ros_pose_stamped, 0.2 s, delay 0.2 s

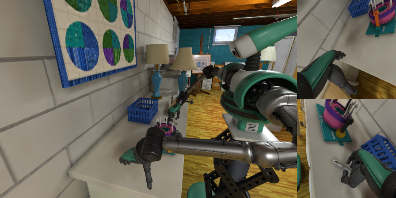R 390 -186 16, -1 0 -100, 71 71 -1, 12, tips 17 28 107, 17 66 108, 6 44 74, -10 40 66, -21 39 60. L 445 456 136, 0 1 -100, -77 63 1, 96, tips 15 17 120, 21 -111 122, 4 -112 123, -12 -112 118, -28 -109 99. Base. Camera 303 800 548, 28 -90 -34, -96 -29 -1
right_pose: {position: {x: 0.3899, y: -0.1862, z: 0.0165}, orientation: {x: -0.384, y: -0.923, z: 0.001, w: 0.004}}
right_gripper: {position: 0.0115}
right_thumb: {thumb_x: 0.0172, thumb_y: 0.0281, thumb_z: 0.1068}
right_index: {index_x: 0.0173, index_y: 0.0657, index_z: 0.1081}
right_middle: {middle_x: 0.0063, middle_y: 0.0437, middle_z: 0.0742}
right_ring: {ring_x: -0.0098, ring_y: 0.0401, ring_z: 0.0662}
right_little: {little_x: -0.0210, little_y: 0.0389, little_z: 0.0596}
left_pose: {position: {x: 0.4451, y: 0.4556, z: 0.1357}, orientation: {x: -0.427, y: 0.904, z: 0.005, w: 0.003}}
left_gripper: {position: 0.0960}
left_thumb: {thumb_x: 0.0146, thumb_y: 0.0171, thumb_z: 0.1204}
left_index: {index_x: 0.0208, index_y: -0.1109, index_z: 0.1219}
left_middle: {middle_x: 0.0036, middle_y: -0.1115, middle_z: 0.1230}
left_ring: {ring_x: -0.0125, ring_y: -0.1120, ring_z: 0.1185}
left_little: {little_x: -0.0284, little_y: -0.1090, little_z: 0.0987}
base: {forward: 0.0000, left: 0.0000, turn_left: 0.000}

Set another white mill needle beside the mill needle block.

right_pose: {position: {x: 0.3894, y: -0.1851, z: -0.0026}, orientation: {x: -0.384, y: -0.923, z: 0.001, w: 0.003}}
right_gripper: {position: 0.0117}
right_thumb: {thumb_x: 0.0172, thumb_y: 0.0279, thumb_z: 0.1069}
right_index: {index_x: 0.0170, index_y: 0.0658, index_z: 0.1082}
right_middle: {middle_x: 0.0065, middle_y: 0.0437, middle_z: 0.0734}
right_ring: {ring_x: -0.0099, ring_y: 0.0401, ring_z: 0.0664}
right_little: {little_x: -0.0207, little_y: 0.0388, little_z: 0.0595}
left_pose: {position: {x: 0.4451, y: 0.4555, z: 0.1361}, orientation: {x: -0.427, y: 0.904, z: 0.005, w: 0.003}}
left_thumb: {thumb_x: 0.0147, thumb_y: 0.0174, thumb_z: 0.1204}
left_middle: {middle_x: 0.0041, middle_y: -0.1114, middle_z: 0.1228}
left_ring: {ring_x: -0.0125, ring_y: -0.1118, ring_z: 0.1185}
left_little: {little_x: -0.0283, little_y: -0.1089, little_z: 0.0988}
base: {forward: -0.0001, left: 0.0000, turn_left: 0.000}
